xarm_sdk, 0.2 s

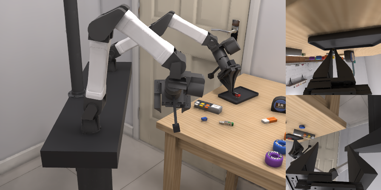R 343 -229 100, 2 76 -65, -100 1 -2, 74. L 640 112 34, 38 -64 -67, 85 53 -2, 6. Camera 261 -1285 649, -2 91 -42, 100 2 0
right.set_servo_cartesian([343.3, -228.9, 100.5, -178.3, 49.2, -89.5])
right.set_gripper_position(844)
left.set_servo_cartesian([640.0, 112.2, 33.9, -178.4, 48.2, 123.0])
left.set_gripper_position(72)

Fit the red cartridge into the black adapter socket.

right.set_servo_cartesian([343.3, -228.9, 100.5, -178.2, 49.1, -89.4])
left.set_servo_cartesian([634.4, 116.4, 24.9, -178.2, 47.9, 123.2])
left.set_gripper_position(0)
